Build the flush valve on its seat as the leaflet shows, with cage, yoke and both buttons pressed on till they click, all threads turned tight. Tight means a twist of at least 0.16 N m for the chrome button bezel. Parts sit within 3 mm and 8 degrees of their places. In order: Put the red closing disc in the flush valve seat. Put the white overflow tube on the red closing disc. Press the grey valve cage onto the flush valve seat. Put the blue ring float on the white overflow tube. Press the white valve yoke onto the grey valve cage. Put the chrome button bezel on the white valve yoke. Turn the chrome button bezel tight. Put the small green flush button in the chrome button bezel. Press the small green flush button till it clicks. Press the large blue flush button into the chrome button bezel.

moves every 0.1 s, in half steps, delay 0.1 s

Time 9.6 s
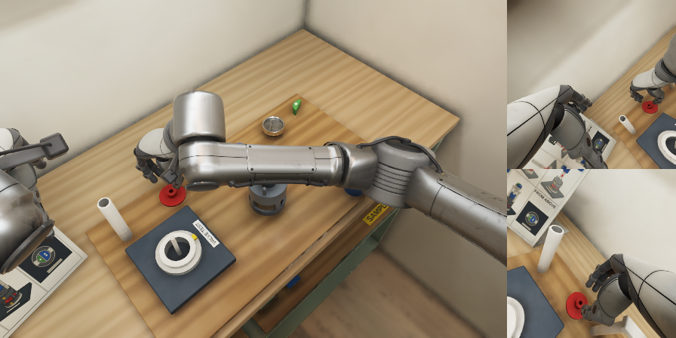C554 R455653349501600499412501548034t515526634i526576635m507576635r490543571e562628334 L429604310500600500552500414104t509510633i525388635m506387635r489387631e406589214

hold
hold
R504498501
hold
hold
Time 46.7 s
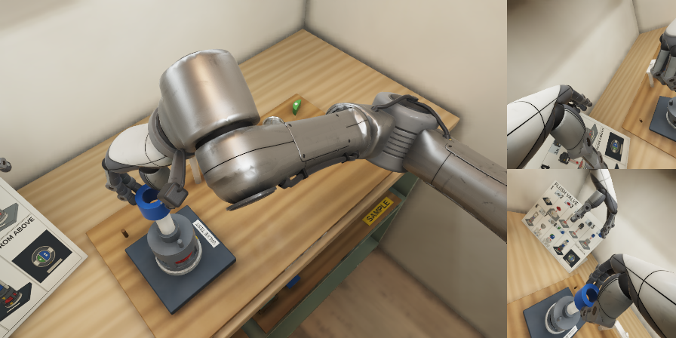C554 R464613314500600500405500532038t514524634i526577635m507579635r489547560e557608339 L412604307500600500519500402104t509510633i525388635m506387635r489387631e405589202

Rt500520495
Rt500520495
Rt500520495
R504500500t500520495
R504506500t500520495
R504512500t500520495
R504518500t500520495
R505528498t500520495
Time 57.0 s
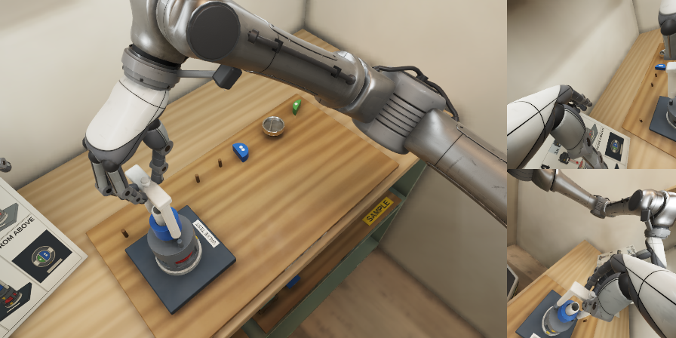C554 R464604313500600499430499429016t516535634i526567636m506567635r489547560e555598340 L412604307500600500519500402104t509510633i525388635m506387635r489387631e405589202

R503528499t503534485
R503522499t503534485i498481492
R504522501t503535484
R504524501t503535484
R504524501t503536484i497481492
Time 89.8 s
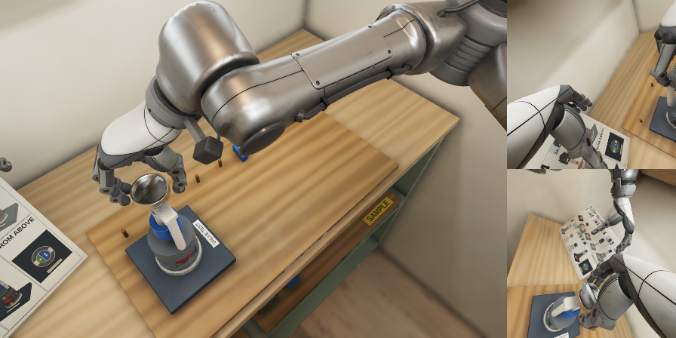C554 R464608314501600501401502483058t513514634i526588636m507587635r489543570e571570346 L412603307500600500519500402104t509510633i525388635m506387635r489387631e405589202

R501496498497394501500i500499500
R503498497497396501500
R503498497496408499500
R503498497499422497500t500502500i500498500m500498500
R504496495499442497500t501505500i500495500m500495500
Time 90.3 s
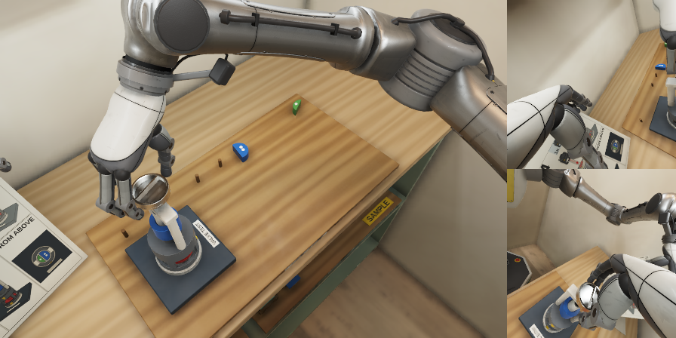C554 R464608314499600500453500412057t513514634i526587636m507587635r489543571e559578343 L411604307500600500519500402104t509510633i525388635m506387635r489387631e405589202

R504496495498460499500t501508500
R505498498500480500500t501505500i500495500m500495500
R503498499501496498500t500499500i500494500m500495500
R503498499501510498500t500502500i500498500m500499500
R503498499500520500500t500503499i500499499r500500499
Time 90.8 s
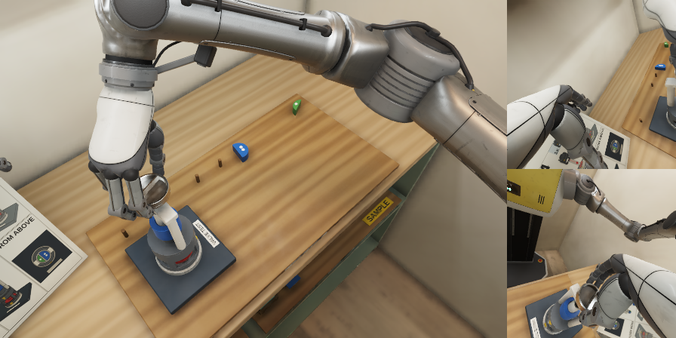C554 R464608314500600500473500404049t513516635i526581636m507582636r489543571e551578339 L412603307500600500519500402104t509510633i525388635m506387635r489387631e405589202

R504498501500532500500r500500498e526496515
R504500500500544500500
R504498500502556501500r500500498
R505498498500564500500
R505498498499570502500
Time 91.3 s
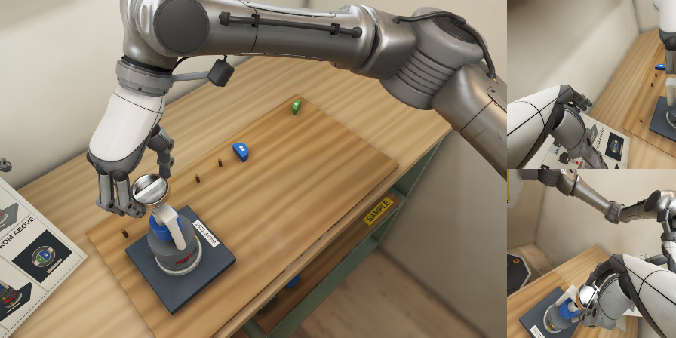C554 R464608314501600501440501420049t513517634i526583635m507583636r489543569e559577343 L412604307500600500519500402104t509510633i525388635m506387635r489387631e405589202

R503498499499570502500
R503498499499570502500e539472511
R503498499501570503500
R503498497501570503500
R503498497499572502500
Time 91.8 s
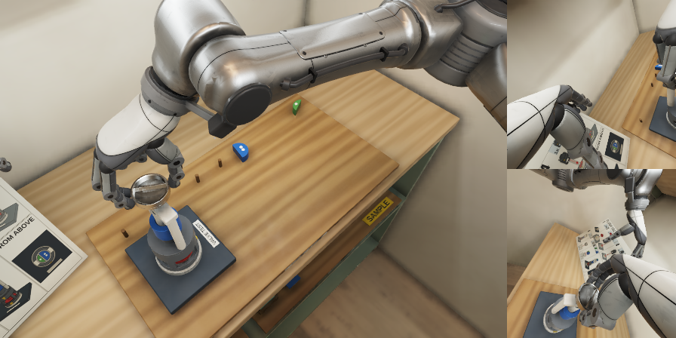C554 R464608314501600500402501480049t513517634i526583635m507583636r489543568e572569346 L412603307500600500519500402104t509510633i525388635m506387635r489387631e405589202

R503498497499570502500
R503498497502570501500
R503498497502570501500
R503498499500570500500
R503498499500570500500
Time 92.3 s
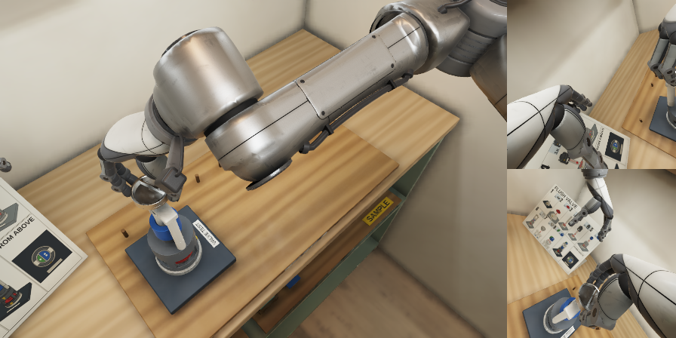C554 R464608314500600499410500543049t513517634i526583635m507583636r489543568e567564344 L412604307500600500519500402104t509510633i525388635m506387635r489387631e405589202

R503498497502570501500
R503498497503560499500e453476473
R503498499503550499500
R503498499503538499500
R503498499501528498500
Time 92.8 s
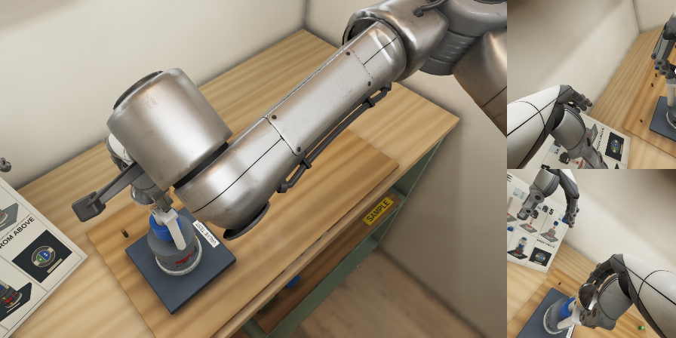C554 R464608314500600500443500582049t513517634i526583635m507583636r489543568e557559338 L412604307500600500519500402104t509510633i525388635m506387635r489387631e405589202

R503498499500516500500
hold
hold
Rt501502500
Rt500501500i500499500m500499500
R503498499500486500500t500499500i500501500m500501500
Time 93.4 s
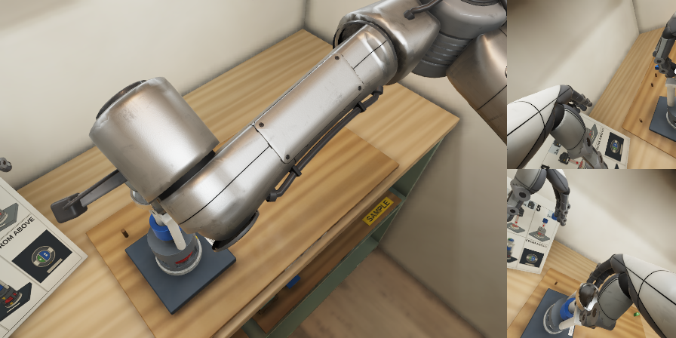C554 R464608314500600500448500586050t513517634i526583635m507583636r489543568e556559337 L412604307500600500519500402104t509510633i525388635m506387635r489387631e405589202

R503498499500468500500
R504498500500450500500t500499500i500501500m500502500
R504498500500434500500t500499500i500502500
R504498500500416500500t500497500i500503500m500503500e555526530
R504498500499402502500t500498500i500503500m500503500
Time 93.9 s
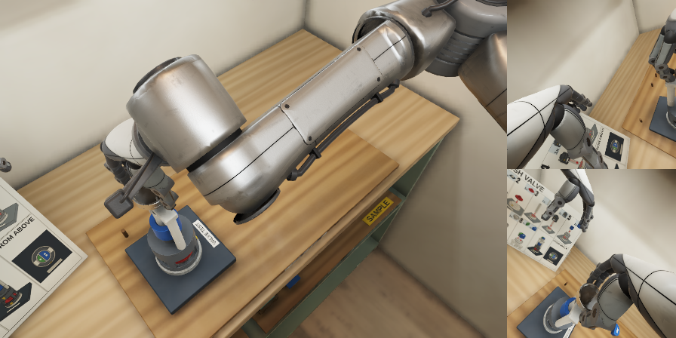C554 R464608314501600500417501556053t513516634i526585635m507585636r489543568e563562342 L412604307500600500519500402104t509510633i525388635m506387635r489387631e405589202

R504498500497396501500r500500501
R504498501497394501500r500500502
R504496501497394501500i500501500
R502496501497394501500r500500502
R503498499497394501500
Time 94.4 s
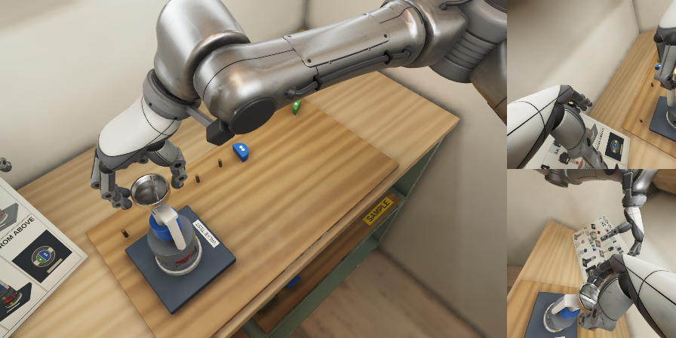C554 R464608314501600501411501455057t513514634i526587635m507588636r489543570e570571346 L412603307500600500519500402104t509510633i525388635m506387635r489387631e404589202

R503498497498396499500
R503498497498408499500
R503498497498424499500t500502500i500498500m500498499
R503498497498442499500t501505500i500495500m500494499
R505496498501458498500m500495500
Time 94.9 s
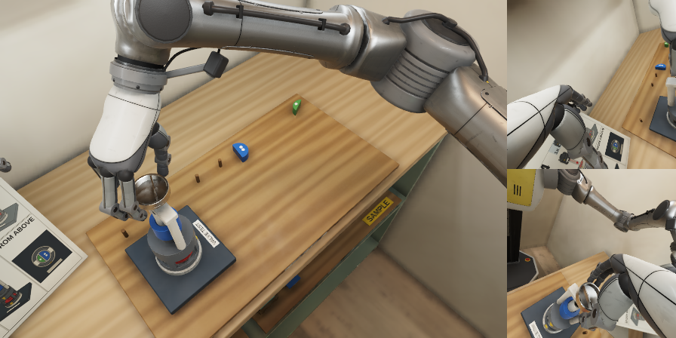C554 R464608314499600500463500407056t513515634i526587635m507587635r489543571e556577341 L411604307500600500519500402104t509510633i525388635m506387635r489387631e405589202

R505496498501478498500t501504500i500495500m500496500
R503498497501496498500t500499500i500495500m500501500
R504498500501512498500i500499500m500501500
R504498500500522500500t500503500m500499500r500500499e513494510
R504500500500532500500t500503500r500500498
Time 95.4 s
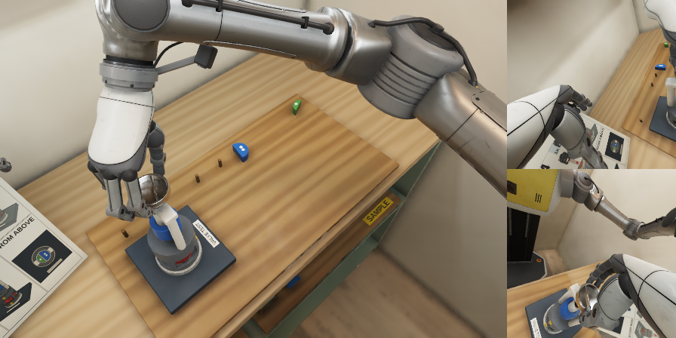C554 R464608314500600500469500405051t513516634i526582635m507584635r489543571e553576339 L412603307500600500519500402104t509510633i525388635m506387635r489387631e405589202

R503498499500542500500
R503498499500556500500i499499500m500498500r500500498
R504498500499566502500t500502500i499498500
R504498500501568503500e552482520
R504498500501570503500
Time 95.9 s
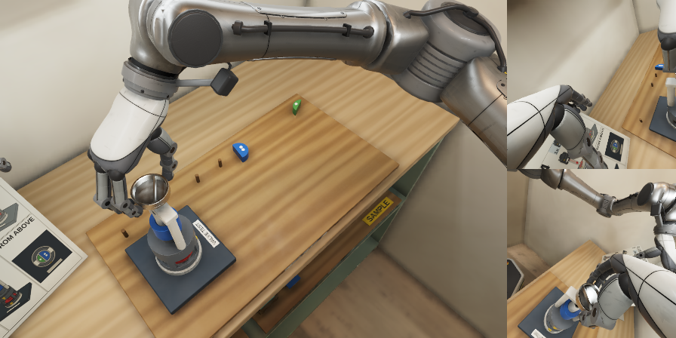C554 R464608314501600500425501434050t513517634i526583635m507583635r489543568e565573345 L412604307500600500519500402104t509510633i525388635m506387635r489387631e404589202

R503498499499570502500t500502500
R503498499499570502500t500502500i500499500
R504498500501570503500i500498500e520464499
R504498500501570503500
R503498497501570503500t500502500
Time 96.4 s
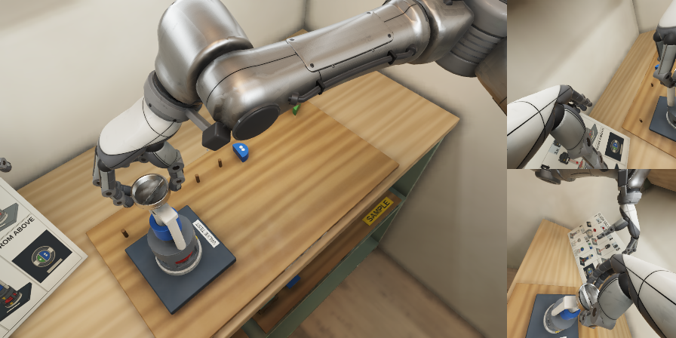C554 R464608314500600500400500493050t513517634i526583636m507583636r489543568e573565346 L412604307500600500519500402104t509510633i525388635m506387635r489387631e405590202

R503498499500570500500t500502500
R503498499500570500500t500502500
R503498499502570501500t500502500i500499500
R503498499502570501500t500502500
R503498499503570499500
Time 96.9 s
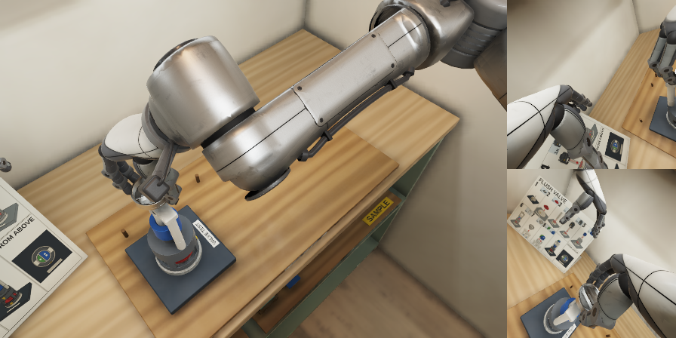C554 R464608314500600499416500555050t513517634i526583636m507583636r489543568e566560342 L412604307500600500519500402104t509510633i525388635m506387635r489387631e405589202

R503498499503562499500
R503498497503550499500e460480476
R504498500501538498500
R504498500501526498500
R503498497502514501500
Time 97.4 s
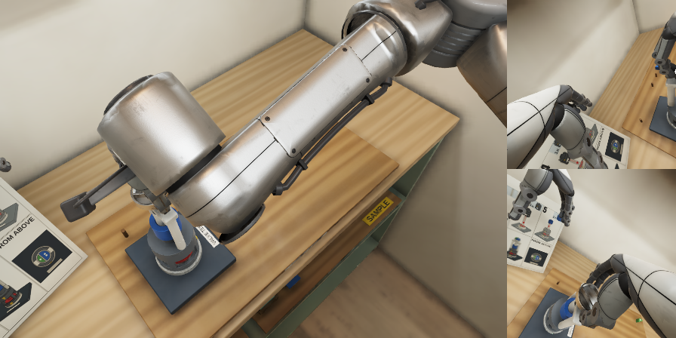C554 R464608314500600499446501584050t513517634i526583636m507583636r489543568e557555337 L412604307500600500519500402104t509510633i525388635m506387635r489387631e405589202

R503498499
hold
hold
R503498499500502500500t500502500
R503498499500500500500t500501500m500499500
R503498499500486500500t500499500i500501500m500501500
